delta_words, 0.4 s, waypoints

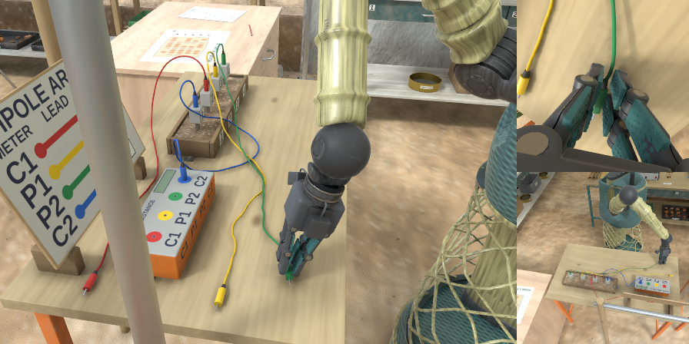R 58 570 564, -29 96 -2, 95 29 8, 12. Camera 606, 0 56 83, 100 0 0

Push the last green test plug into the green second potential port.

R left 22 up 68 away 38 tipaway 17 ccw 9 tipleft 10 close 12
